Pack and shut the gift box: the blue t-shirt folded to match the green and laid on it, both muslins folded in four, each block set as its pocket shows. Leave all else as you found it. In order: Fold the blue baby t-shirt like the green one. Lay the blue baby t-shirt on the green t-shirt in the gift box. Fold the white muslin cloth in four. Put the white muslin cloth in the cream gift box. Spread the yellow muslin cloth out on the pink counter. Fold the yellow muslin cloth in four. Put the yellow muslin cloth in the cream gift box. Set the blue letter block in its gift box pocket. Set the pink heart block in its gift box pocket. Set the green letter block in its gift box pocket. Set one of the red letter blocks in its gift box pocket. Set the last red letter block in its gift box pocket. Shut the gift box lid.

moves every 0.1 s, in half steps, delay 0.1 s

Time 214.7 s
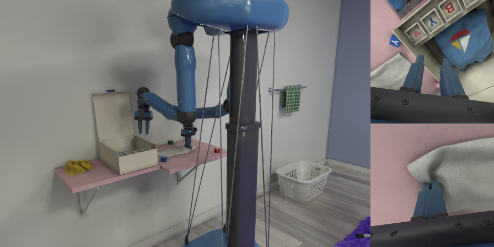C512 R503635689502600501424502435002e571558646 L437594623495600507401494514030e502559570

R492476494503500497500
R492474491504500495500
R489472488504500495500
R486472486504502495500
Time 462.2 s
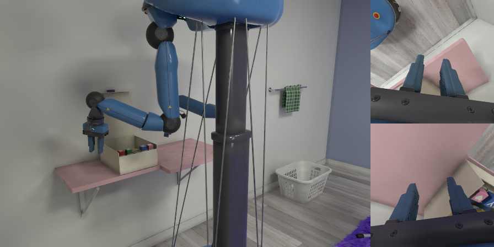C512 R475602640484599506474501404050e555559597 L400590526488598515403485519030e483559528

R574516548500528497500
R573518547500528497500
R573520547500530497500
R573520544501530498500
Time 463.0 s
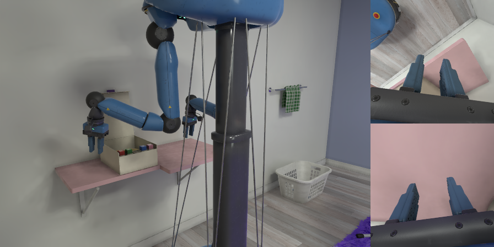C512 R507610660491599509435501424050e563559590 L400590526488598515403485519030e483559528

R592528526495530496500
R596530519495532496500
R595530516495532496500
R592528511495530496500
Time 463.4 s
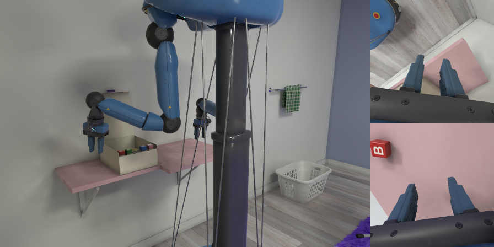C512 R527616665495600507419499441053e564559586 L400590526488598515403485519030e483559528

R585526507495526496500
R570524506498522496500
R556520504500520497500
R544516500498516499500
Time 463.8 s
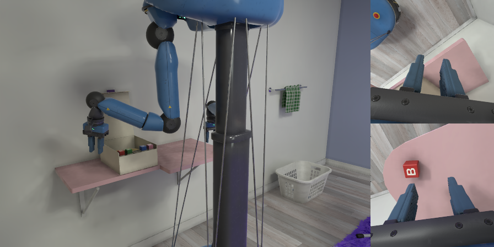C512 R543621666497600505410500457053e563558584 L400590526488598515403485519030e483559528

R536514501498512499500
R528512500501510498500
R524510499501508498500
R521508496500508500500
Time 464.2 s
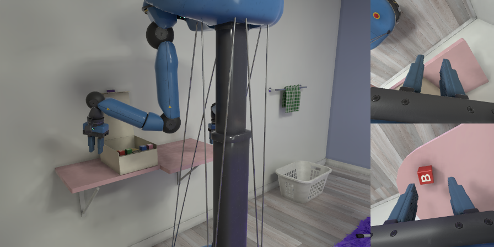C512 R549624666498600505407500464053e562558583 L400590526488598515403485519030e483559528

R517506498500506500500
hold
hold
R503500500
hold
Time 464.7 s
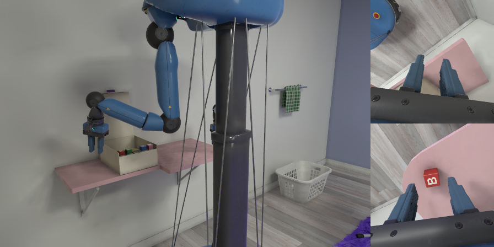C512 R551624666498600505406500467053e561558583 L400590526488598515403485519030e483559528

R501502498500500500495
R500508500
R502516501502500501494
R502522501
R503526500500500500496
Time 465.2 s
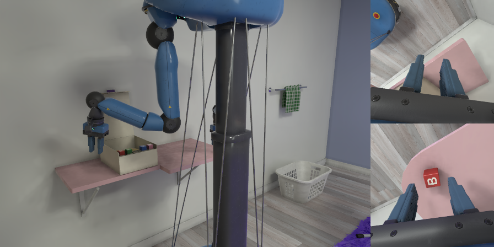C512 R551627667498600505406500467047e561558583 L400590526488598515403485519030e483559528

R502526501501498498500
R502524501
R501520498
R501518498
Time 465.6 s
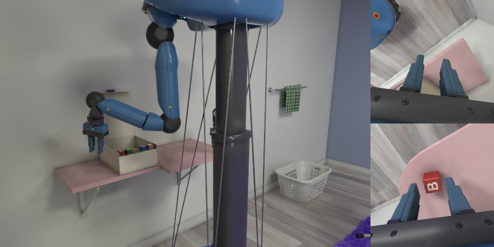C512 R551632667499600505406500466046e561559584 L400590526488598515403485519030e483559528

R501518498
R502516501500500500497
R502512501
R501508498
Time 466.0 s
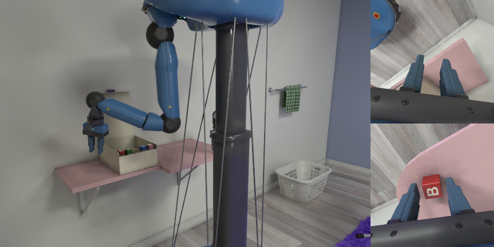C512 R551636668499600505406500466046e561559585 L400590526488598515403485519030e483559528

hold
hold
R501500498500500500494
hold
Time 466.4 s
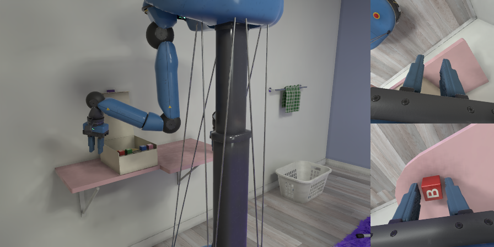C512 R551636667499600505406501466037e561559585 L400590526488598515403485519030e483559528

hold
R503502500502500501494
hold
hold
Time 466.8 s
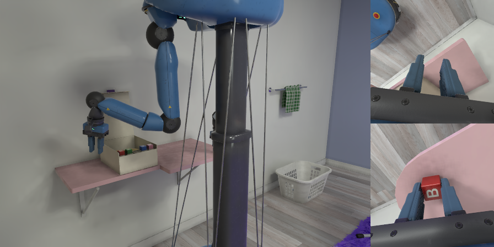C512 R551636668498600506406500466031e561559585 L400590526488598515403485519030e483559528

hold
R501500498500500500493
hold
hold
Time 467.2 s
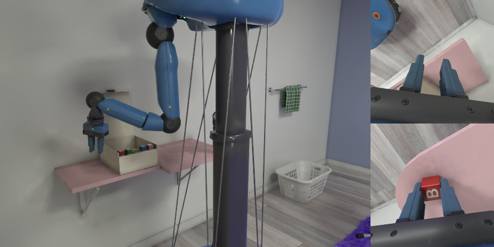C512 R551636668498600506406500466029e561559585 L400590526488598515403485519030e483559528

hold
R501500498500500500490
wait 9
R504502498
hold
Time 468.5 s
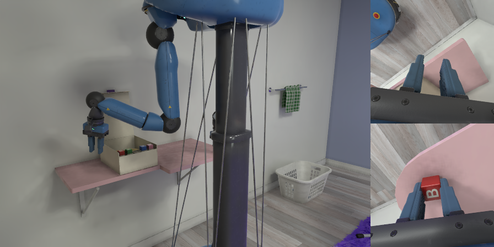C512 R551636668498600506406500466029e561559585 L400590526488598515403485519030e483559528

hold
R501494498
R501486498
R503480497
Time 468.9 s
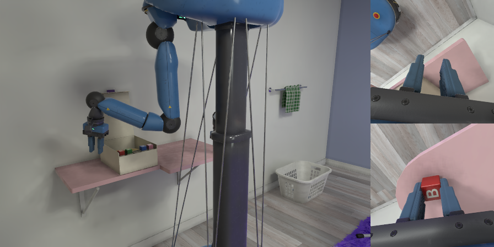C512 R551635668498600506406500466029e561559585 L400590526488598515403485519030e483559528

R503476497
R503474497
R503474497
R503476497
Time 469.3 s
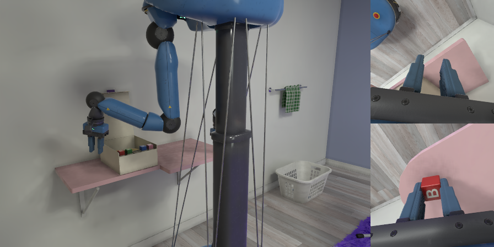C512 R551630667498600506406500466029e561558583 L400590526488598515403485519030e483559528

R500476497
R491476498500496500500
R481476498500492500500
R468476495499486502500
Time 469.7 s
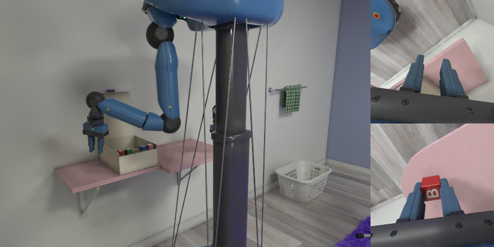C512 R550624667499600506407501464029e562558583 L400590526488598515403485519030e483559528

R458474494499482502500
R448474494500478500500
R441476493500476500500
R437476492499474502500
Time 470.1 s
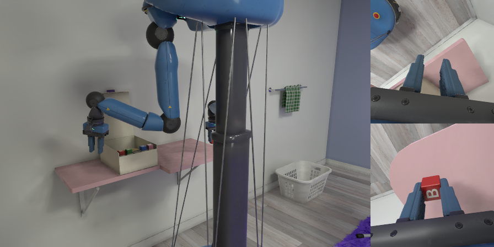C512 R539619666498600505413501451029e563559585 L400590526488598515403485519030e483559528

R434476490499472502500
R433476487502472501500
R437478485502472501500
R440480482499474502500
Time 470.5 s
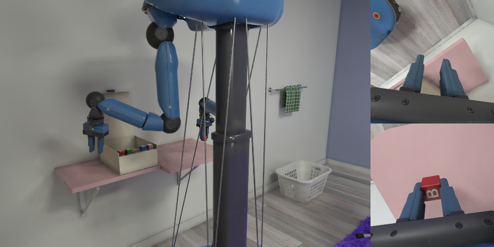C512 R525613664497600505425501434029e563559588 L400590526488598515403485519030e483559528

R444480480499474502500
R444480480499474502500
R444480477499474502500
R439480476500474500500
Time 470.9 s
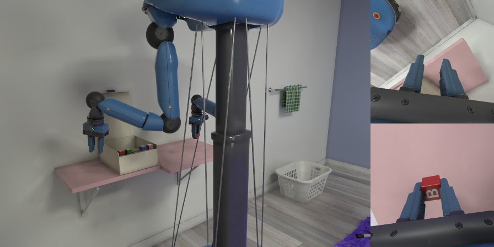C512 R512609660496600504440500420029e562559592 L400590526488598515403485519030e483559528

R439480473500472500500
R439482471499470502500
R439482471499470502500
R439484468500472500500
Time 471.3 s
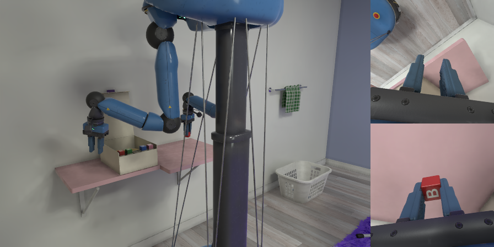C512 R498604654495600502458500409029e558559597 L400590526488598515403485519030e483559528

R440484466500470500500
R439486463499470502500
R442490460499472502500
R443492456499470502500
